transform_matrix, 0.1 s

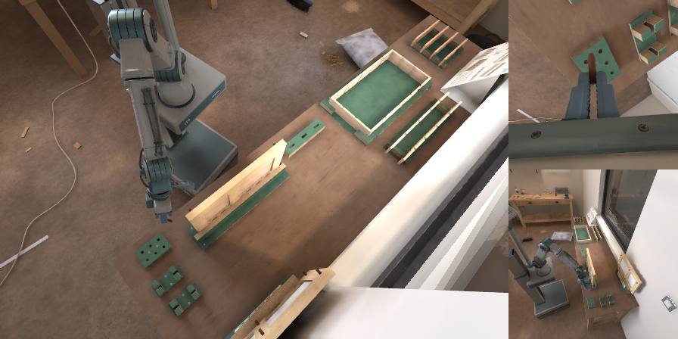R 435 -446 144, 17 -40 -90, 76 -52 38, 7. Base. Camera 755 -457 1041, -19 34 -92, 81 59 5
matrix: 0.625 0.761 0.172 0.435 0.750 -0.524 -0.405 -0.446 -0.218 0.382 -0.898 0.144; gripper: 0.007
base: 0.000 0.000 0.000

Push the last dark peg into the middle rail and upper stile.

matrix: 0.721 0.657 0.218 0.438 0.688 -0.642 -0.339 -0.418 -0.083 0.395 -0.915 0.155; gripper: 0.000
